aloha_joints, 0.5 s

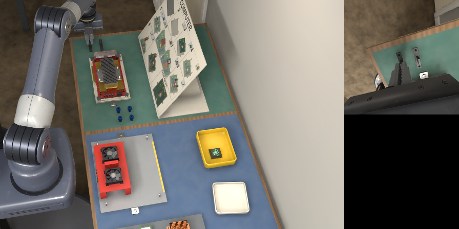R joints -68 65 45 0 70 -22, 291 579 851, 0 0 -100, 100 0 0, 5. Torso joints 484. Base. Camera 236 -845 2269, 17 57 -80, 98 -21 6
[-1.191, 1.134, 0.792, -0.003, 1.217, -0.381, 0.04, 0.484, 0.000, 0.000, 0.000]

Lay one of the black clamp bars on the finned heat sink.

[-1.191, 1.105, 0.776, -0.003, 1.262, -0.381, 0.00, 0.485, 0.000, 0.000, 0.000]
